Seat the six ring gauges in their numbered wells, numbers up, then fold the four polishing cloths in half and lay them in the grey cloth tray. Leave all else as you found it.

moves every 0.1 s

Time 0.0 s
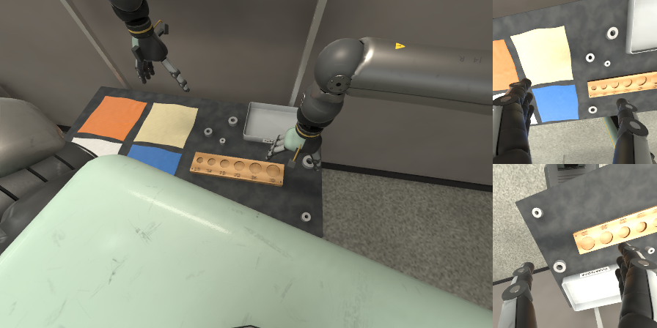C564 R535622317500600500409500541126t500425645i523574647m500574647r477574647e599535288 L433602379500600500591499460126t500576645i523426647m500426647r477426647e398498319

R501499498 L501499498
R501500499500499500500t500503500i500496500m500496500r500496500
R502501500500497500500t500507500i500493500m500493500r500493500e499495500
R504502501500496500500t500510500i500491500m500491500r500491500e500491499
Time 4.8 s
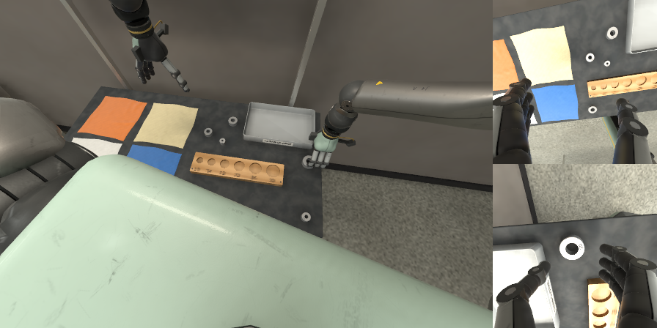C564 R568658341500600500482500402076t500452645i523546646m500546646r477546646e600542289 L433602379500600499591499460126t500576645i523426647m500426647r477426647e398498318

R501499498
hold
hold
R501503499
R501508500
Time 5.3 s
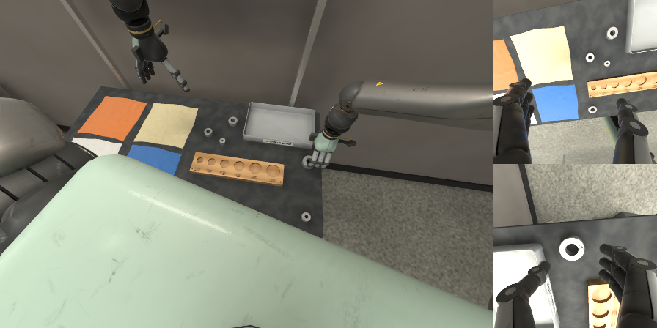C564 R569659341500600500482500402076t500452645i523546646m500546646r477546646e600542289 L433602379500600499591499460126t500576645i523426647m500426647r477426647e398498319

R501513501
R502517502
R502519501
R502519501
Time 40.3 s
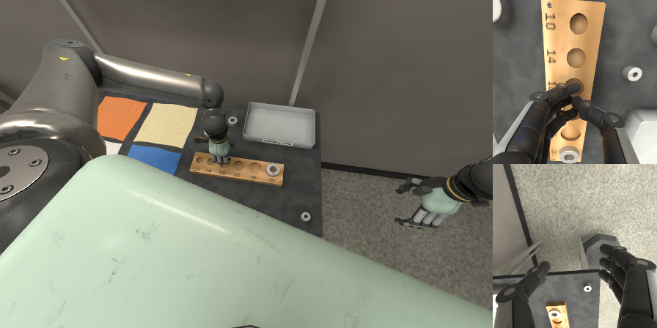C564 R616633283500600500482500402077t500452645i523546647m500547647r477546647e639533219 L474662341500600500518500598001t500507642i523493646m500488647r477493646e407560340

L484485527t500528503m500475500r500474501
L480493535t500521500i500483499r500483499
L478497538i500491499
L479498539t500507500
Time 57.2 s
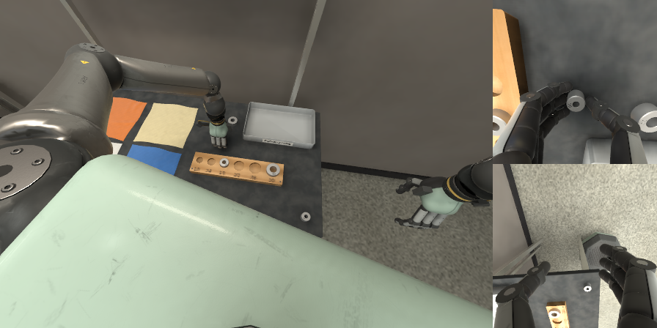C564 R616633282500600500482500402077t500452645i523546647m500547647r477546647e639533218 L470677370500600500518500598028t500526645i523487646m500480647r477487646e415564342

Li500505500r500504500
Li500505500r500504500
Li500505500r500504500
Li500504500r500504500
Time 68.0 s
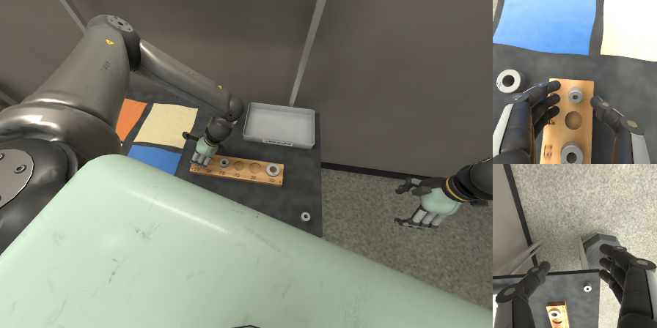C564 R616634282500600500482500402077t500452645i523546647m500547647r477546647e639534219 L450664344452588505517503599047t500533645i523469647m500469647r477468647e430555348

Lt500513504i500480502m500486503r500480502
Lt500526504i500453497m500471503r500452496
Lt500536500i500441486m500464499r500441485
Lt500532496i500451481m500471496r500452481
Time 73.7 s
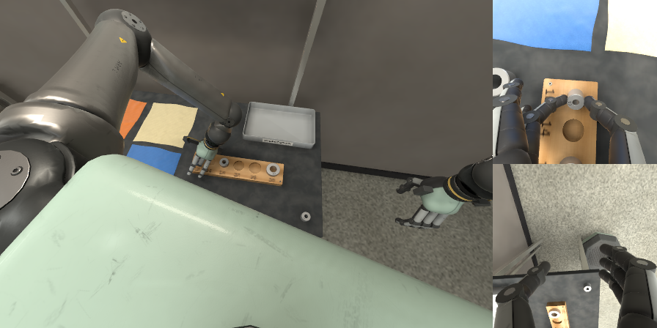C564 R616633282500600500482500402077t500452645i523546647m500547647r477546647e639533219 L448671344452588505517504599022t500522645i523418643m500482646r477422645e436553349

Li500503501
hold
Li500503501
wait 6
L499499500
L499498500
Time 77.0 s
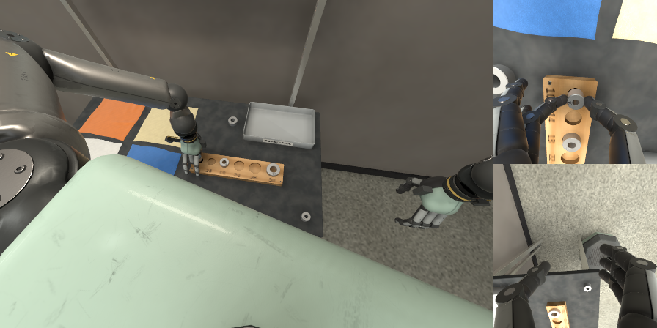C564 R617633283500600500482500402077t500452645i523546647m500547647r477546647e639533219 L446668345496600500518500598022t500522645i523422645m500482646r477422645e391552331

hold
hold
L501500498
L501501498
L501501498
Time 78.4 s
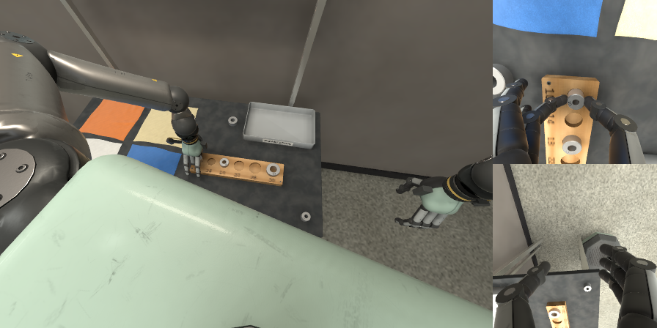C564 R617633283500600500482500402077t500452645i523546647m500547647r477546647e639533219 L447670344496600500518500598022t500522645i523422645m500482646r477422645e392553332

L499503499
L500502499
L500502499
hold
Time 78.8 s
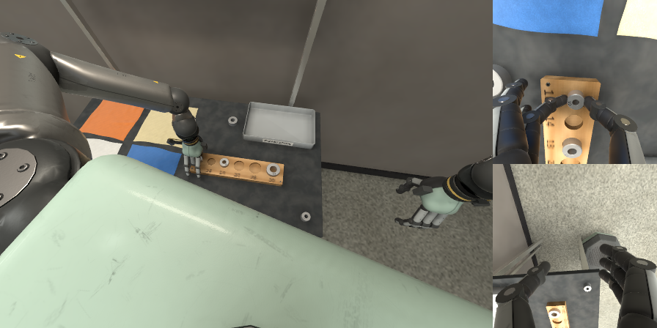C564 R617633283500600500482500402077t500452645i523546647m500547647r477546647e639533219 L447672344496600500518500598022t500522645i523422645m500482646r477422645e392554332

hold
Lt500494498m500510497
Lt500499500m500500501
Lt500501500m500499500
hold
Lt500501500m500499500
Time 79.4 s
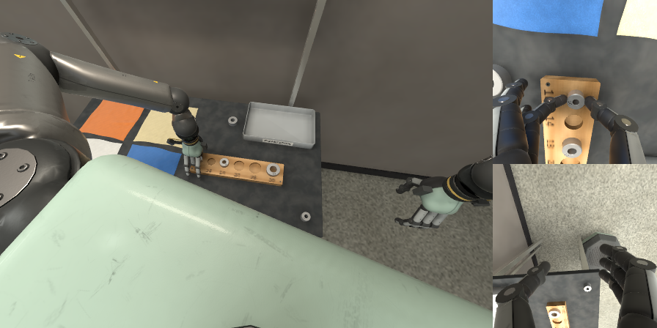C564 R617633283500600500482500402077t500452645i523546647m500547647r477546647e639533219 L447671344496600500518500598025t500524645i523422645m500481647r477422645e392554332

Lm500499500
Lt500505500i500498499m500494500r500498499
Lt500510500i500488494m500488500r500487493
Lt500515500i500486492m500483500r500484491
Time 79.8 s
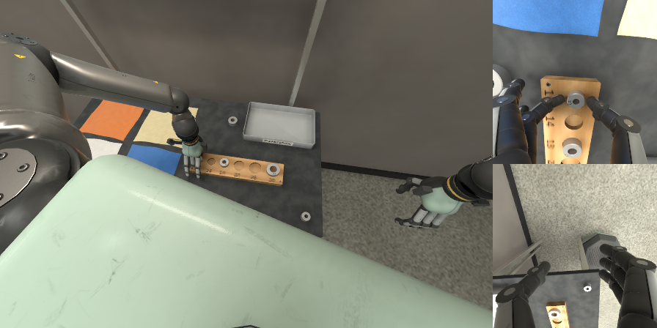C564 R617633283500600500482500402077t500452645i523546647m500547647r477546647e639533219 L447672344496600500518500598037t500529645i523415642m500474646r477415642e392554332

Lt500517499i500486492m500483499r500484490
Lt500514499i500487491m500486499r500488491
Lt500505500i500490492m500490499r500491493
Lt500497501m500495500r500494495
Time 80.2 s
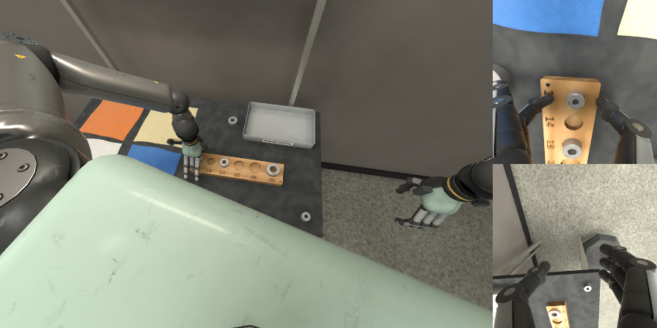C564 R617633283500600500482500402077t500452645i523546647m500547647r477546647e639533219 L447672344496600500518500598066t500542644i523401632m500459645r477400631e392554332

Lt500494501i500496497m500502501
Lm500507501
Lm500508501r500499499
Lt500498500m500508501
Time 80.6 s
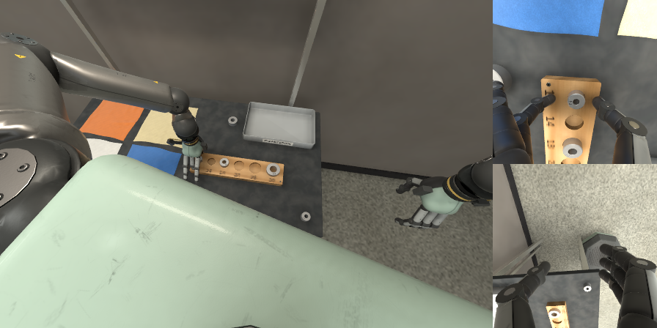C564 R617633283500600500482500402077t500452645i523546647m500547647r477546647e639533219 L447672344496600500518501598056t500537645i523398630m500463646r477398630e392554332

Lm500507501
L499497500t500497500m500505500
L499493500t500492499i500504503m500512498r500504503
L500487499t500500499i500500499m500499500r500499500
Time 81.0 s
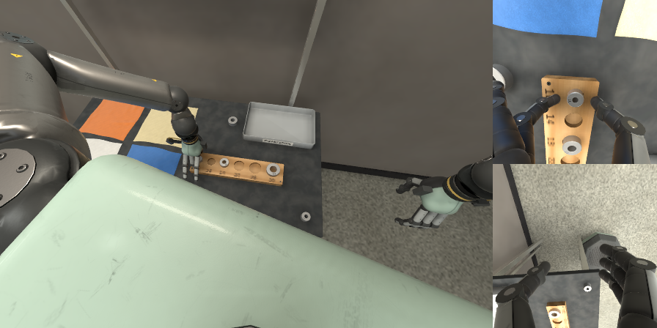C564 R617633283500600500482500402077t500452645i523546647m500547647r477546647e639533219 L447669344496600500518500598043t500533645i523400631m500472646r477400631e392553332

L500482498t500502500i500499499
L503478497
L507475495
L516478490
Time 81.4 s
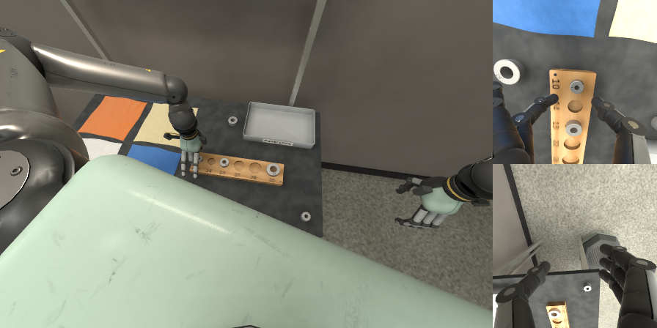C564 R617633283500600500482500402077t500452645i523546647m500547647r477546647e639533219 L449660343496600501518500598051t500535645i523397629m500466647r477398629e390550331

L526484485
L534491481
L538497478
L541499476500500499500e541504523
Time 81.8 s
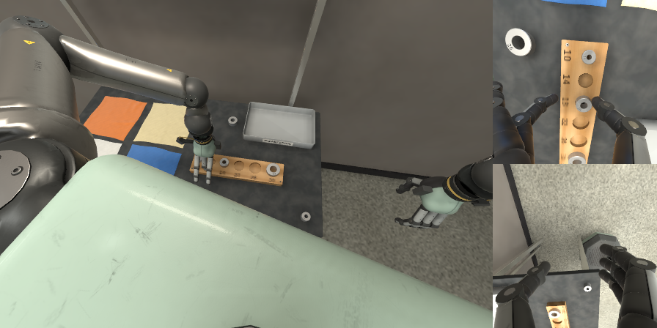C564 R617633283500600500482500402077t500452645i523546647m500547647r477546647e639533219 L464657334496600501518500598052t500536645i523397629m500466647r477397629e401551338

L542500475e544503523
L542500475500500499500e547504521
L541499475
L542499476500500499500
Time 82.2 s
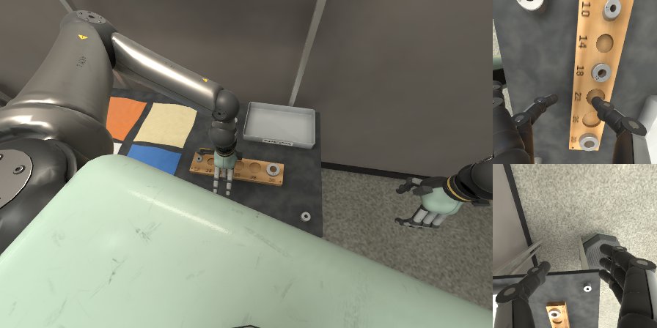C564 R616633283500600500482500402077t500452645i523546647m500547647r477546647e639533219 L483657324497600501518500598052t500536645i523397629m500466647r477397629e421552347

L542500476
L542500476500500499500e553503508
L542499476e557494505
L540499476500500499500e555495500
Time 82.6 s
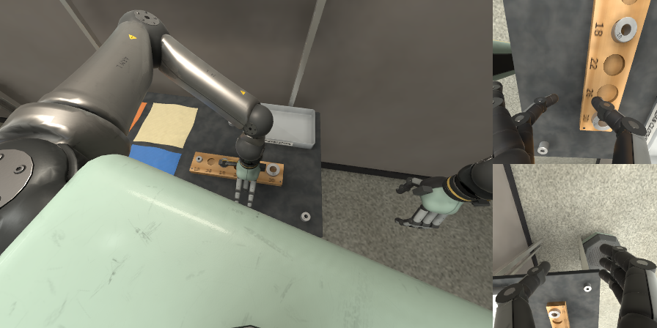C564 R616633283500600500482500402077t500452645i523546647m500547647r477546647e639533219 L501657313498600501517500598052t500536645i523397629m500466647r477397629e446554350

L540499475e551502496
L541500475499500499500e547506493
L541499476e549498490
L541499476500500498500e549493487
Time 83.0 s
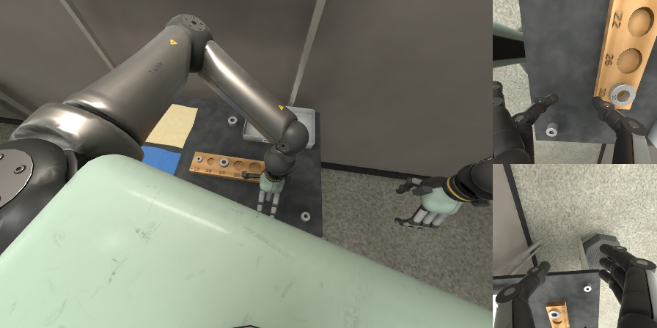C564 R616633283500600500482500402077t500452645i523546647m500547647r477546647e638533219 L520657302498600500517500598052t500536645i523397629m500466647r477397629e469554346

L540499476e546496484
L538499477
L537499478
L534500480
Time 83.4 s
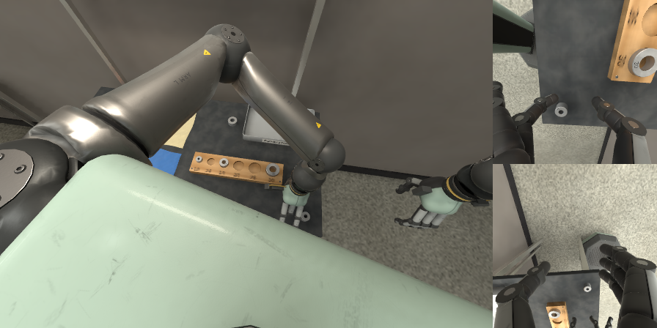C564 R616634283500600500482500402077t500452645i523546647m500547647r477546647e638533219 L537657292499600500517500598052t500536645i523397629m500466647r477397629e487554338

L532499481
L528500483
L525501484
L521504486
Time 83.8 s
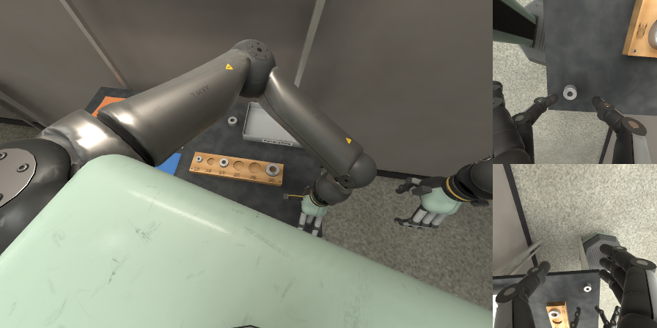C564 R616634283500600500482500402077t500452645i523546647m500547647r477546647e638533219 L549658285499600500517500598052t500536645i523397629m500466647r477397629e499556330

L518508489
L511512493
L505514496
L500512499
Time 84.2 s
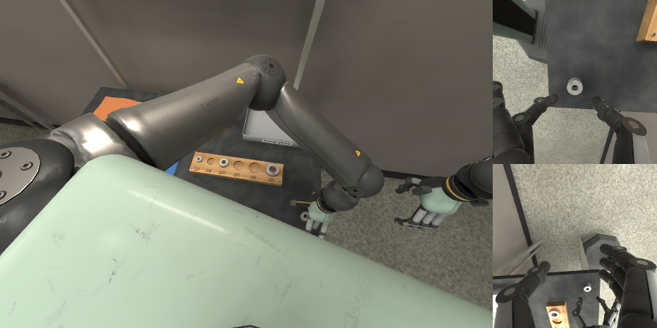C564 R616634283500600500482500402077t500452645i523546647m500547647r477546647e638533219 L554663283499600500517500598052t500536645i523397629m500466647r477397629e504560325

L499510500
L498506499e498507500
Le498506500
L499499500
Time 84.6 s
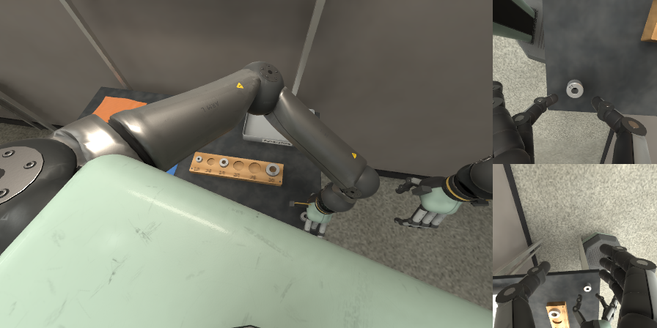C564 R616634283500600500482500402077t500452645i523546647m500547647r477546647e638533219 L554666282500600500517500598052t500536645i523397629m500466647r477397629e503563325

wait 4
L498499500
hold
hold
L498505499
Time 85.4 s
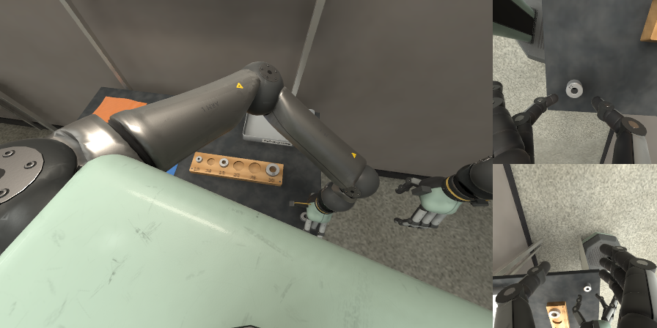C564 R616634283500600500482500402077t500452645i523546647m500547647r477546647e638533219 L554666283500600500517500598052t500536645i523397629m500466647r477397629e503563325

L498512499
L499516498
L499518499
L499516499
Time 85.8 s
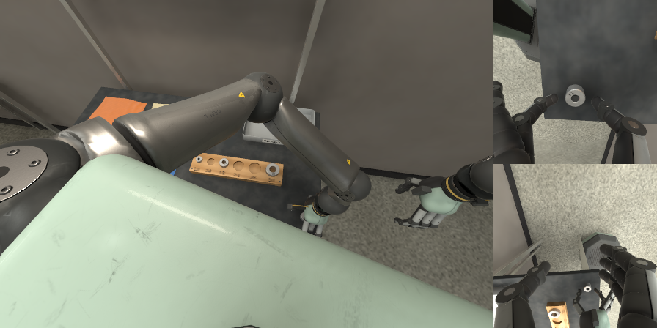C564 R616634283500600500482500402077t500452645i523546647m500547647r477546647e638533219 L554674282499600500517500599052t500536645i523397629m500466647r477397629e503567323

L498512499
L498506499
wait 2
Lt500498500m500502500
Lt500495500m500506500
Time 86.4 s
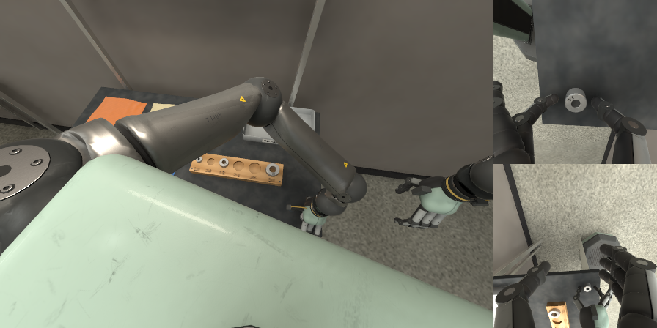C564 R616634283500600500482500402077t500452645i523546647m500547647r477546647e638533219 L554676282500600500517500598050t500535645i523397629m500467647r477397629e503569322

hold
Lt500495500m500506500
Lt500495500m500506500
Lt500495500m500506500
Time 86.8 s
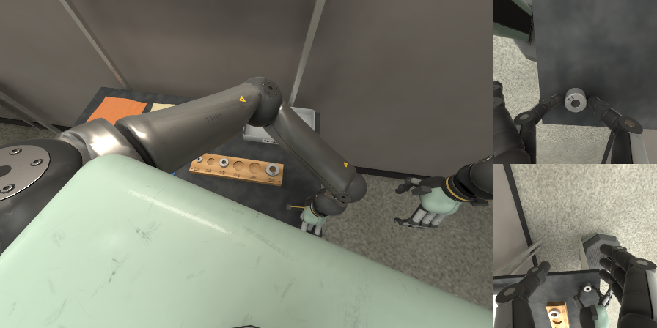C564 R616634283500600500482500402077t500452645i523546647m500547647r477546647e638533219 L554676282500600500517500598037t500529645i523397629m500474647r477397629e503569322

Lt500495500m500506500
Lt500495500m500506500
Lt500495500m500506500
Lt500496499i500501501m500507498r500501501
Lt500491497i500504504m500515494r500504504
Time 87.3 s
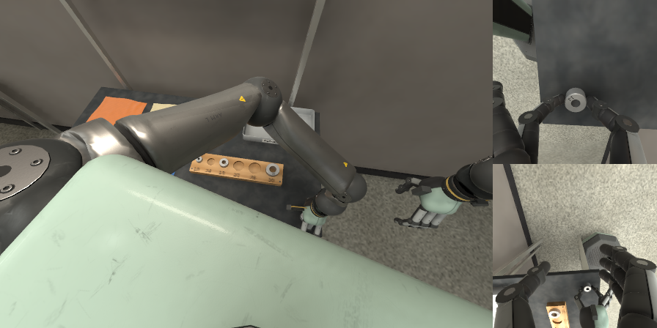C564 R616634283500600500482500402077t500452645i523546647m500547647r477546647e638533219 L554676282500600500517500598030t500526645i523398629m500478647r477398629e503569322

Lt500486495i500506505m500523490r500506505
Lt500485495i500506505m500523490r500506505
Lt500484494i500506505m500524490r500506505
Lt500484495i500506505r500506505
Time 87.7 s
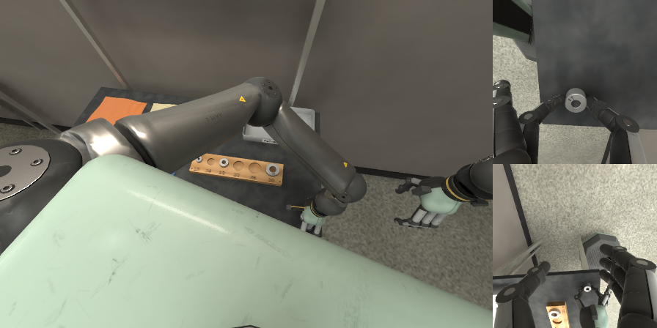C564 R616634283500600500482500402077t500452645i523546647m500547647r477546647e638533219 L554676282500600500517500598028t500525645i523404635m500480647r477404635e503569322

Li500507505r500507505
hold
hold
Li500504503r500504502
Li500505503r500505503
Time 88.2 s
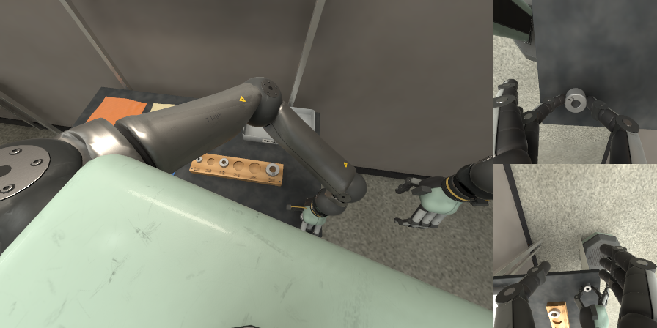C564 R616634283500600500482500402077t500452645i523546647m500547647r477546647e638533219 L554676282500600500517500598028t500525645i523411640m500480647r477412640e503569322

Li500503502r500505503
Li500500499r500505503
Li500501500
hold
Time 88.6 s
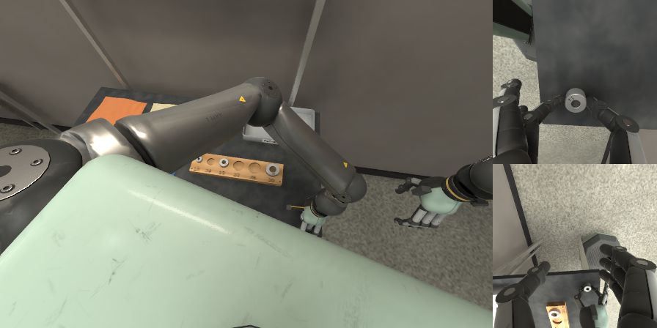C564 R616634283500600500482500402077t500452645i523546647m500547647r477546647e638533219 L554676282500600500517500598028t500525645i523415642m500480647r477418644e503569322

Li500505502r500501500
hold
Li500505502r500501500
Li500504502r500502501
hold
Lr500503501
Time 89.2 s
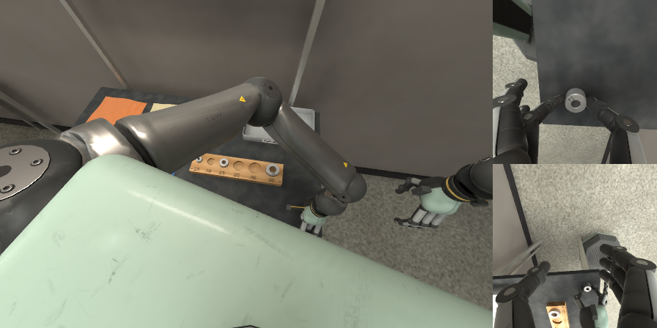C564 R616634283500600500482500402077t500452645i523546647m500547647r477546647e638533219 L554676282500600500517500598028t500525645i523422645m500480647r477420645e503569322

hold
hold
L499498500
L499496500
L499494499
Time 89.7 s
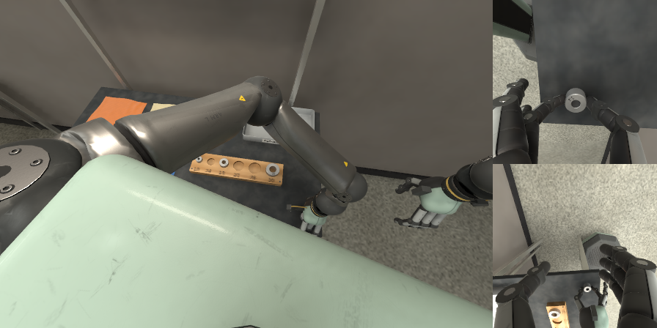C564 R616634283500600500482500402077t500452645i523546647m500547647r477546647e638533219 L554675282500600500517500598028t500525645i523423645m500480647r477422645e503569322

L499492499
L498490499
L498489499
L499488500
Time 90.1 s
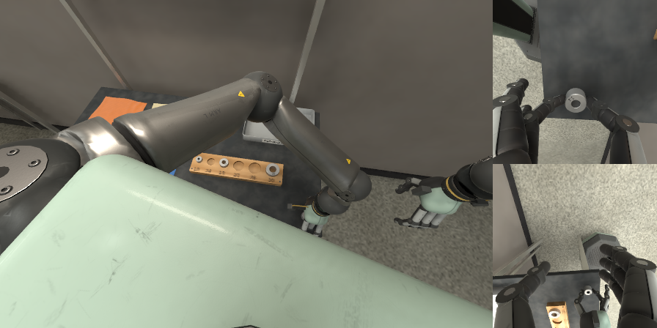C564 R616634283500600500482500402077t500452645i523546647m500547647r477546647e638533219 L554671282500600500517500598028t500525645i523423645m500480647r477422645e503567323

L499485500
L497479501
L493475503
L482476510
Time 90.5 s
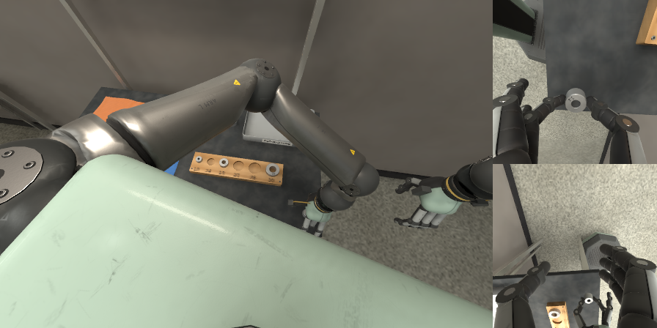C564 R616634283500600500482500402077t500452645i523546647m500547647r477546647e638533219 L552662284500600500517500598028t500525645i523423645m500480647r477422645e502562326

L471481516
L465489521e470488525
L461496523e472483522
L461499523e472479520
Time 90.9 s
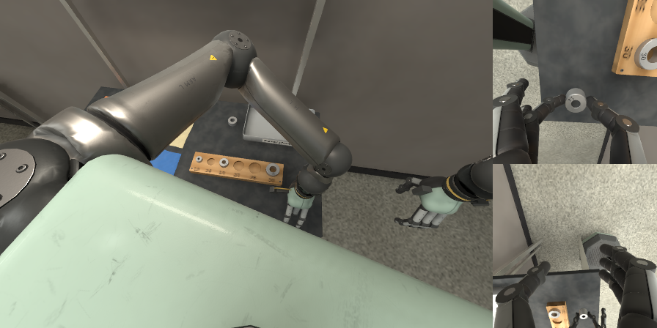C564 R616633283500600500482500402077t500452645i523546647m500547647r477546647e638533219 L537658293500600500517500598028t500525645i523423645m500480647r477422645e490556336

L461499523e466486520
L461499522e462492519
L460499523e459497517
L460499523e454501516
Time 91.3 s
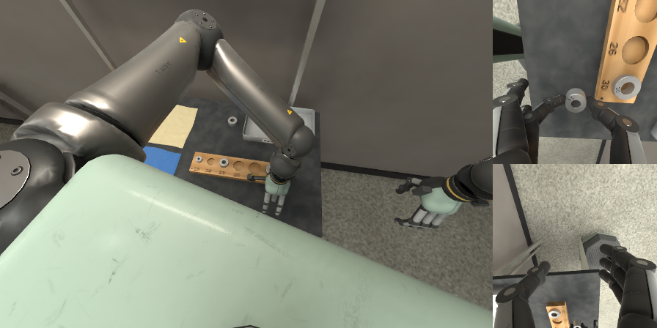C564 R616633283500600500482500402077t500452645i523546647m500547647r477546647e638533219 L520658304500600500517500598028t500525645i523423645m500480647r477422645e474551345

L460500523e453501513
L460499523e454495510
L461499523e455493507
L461499523e454493504
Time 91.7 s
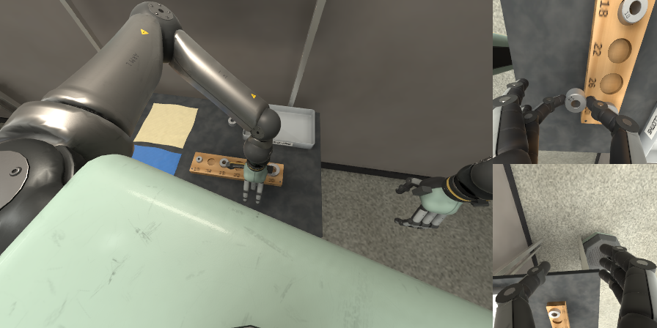C564 R616634283500600500482500402077t500452645i523546647m500547647r477546647e638533219 L503659314500600500517500598028t500525645i523423645m500480647r477422645e453550349

L461499523e453494501
L461499523e451493499
L460500522e453494495
L461499522e454494492
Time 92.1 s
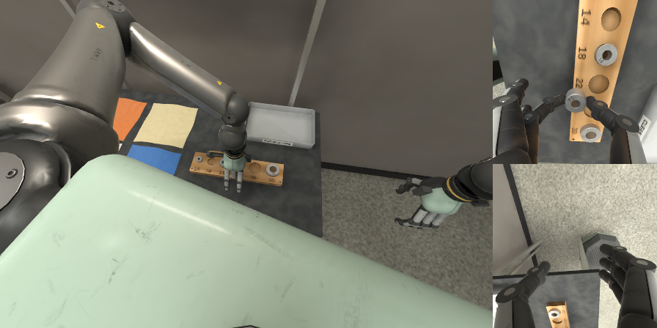C564 R616634282500600500482500402077t500452645i523546647m500547647r477546647e639533219 L487659324500600500517500598028t500525645i523423645m500480647r477422645e432548349

L462499522e457492490
L464499521e458496488
L467499520e460501486
L470500517e465504486
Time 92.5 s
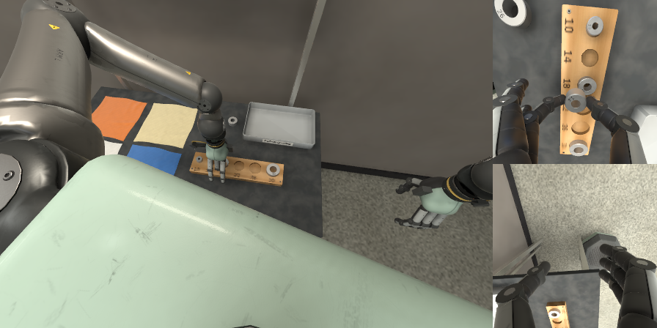C564 R616633282500600500482500402077t500452645i523546647m500547647r477546647e639533219 L472658334500600500517500598028t500525645i523423645m500480647r477422645e413546344

L472500515e467507485
L475501514e473506486
L477504513
L483508510
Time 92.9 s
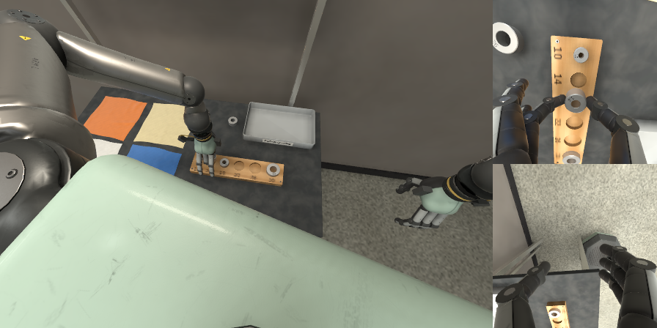C564 R617633283500600500482500402077t500452645i523546647m500547647r477546647e639533219 L462660341500600500517500598028t500525645i523423645m500480647r477422645e400548338

L487512506
L493513503
L497513501
L499510500
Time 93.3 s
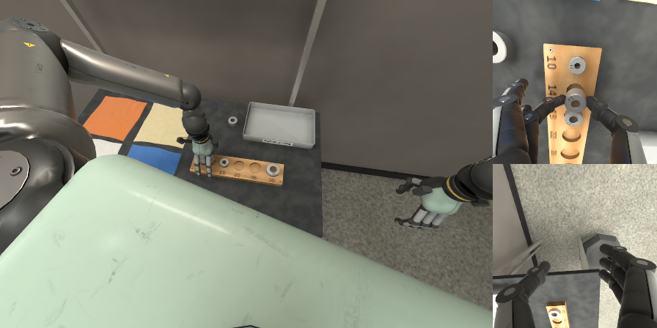C564 R617633283500600500482500402077t500452645i523546647m500547647r477546647e639533219 L459666342500600500517500598028t500525645i523423645m500480647r477422645e399551337

L499507499
hold
L500500499
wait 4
L500499499
hold
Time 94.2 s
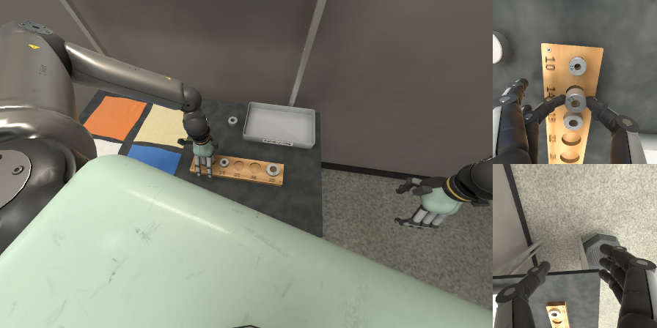C564 R617633283500600500482500402077t500452645i523546647m500547647r477546647e639533219 L459668342500600500517500598028t500525645i523423645m500480647r477422645e399552337

L500499499
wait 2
L500501499
L500504499
L499505499
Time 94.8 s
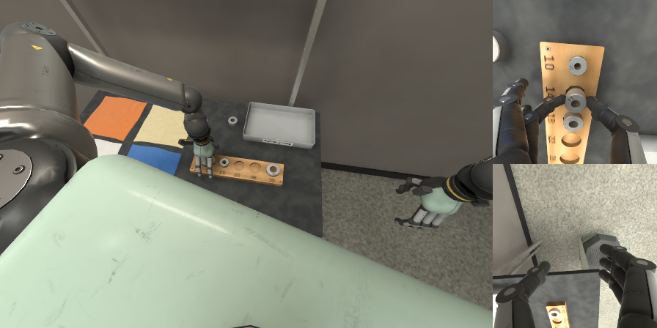C564 R616633283500600500482500402077t500452645i523546647m500547647r477546647e639533219 L460669342500600500517500598028t500525645i523423645m500480647r477422645e400552337

L499505499
L499504499
L500504499
L500503499
